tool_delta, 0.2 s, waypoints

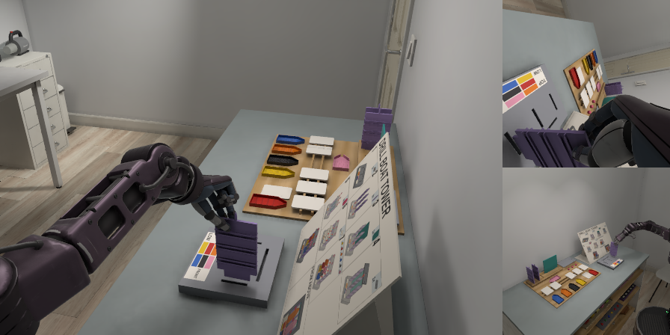R -37 441 624, 52 85 -7, 21 -5 98, 1, tips 13 31 104, 20 45 105, 5 44 105, -9 36 47, -18 35 43. Base. Camera 1419, 1 47 88, 100 -1 0

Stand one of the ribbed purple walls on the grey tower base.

R505502500500500500499t500510496i499495498m500495497r500500500l500500500 B500500500
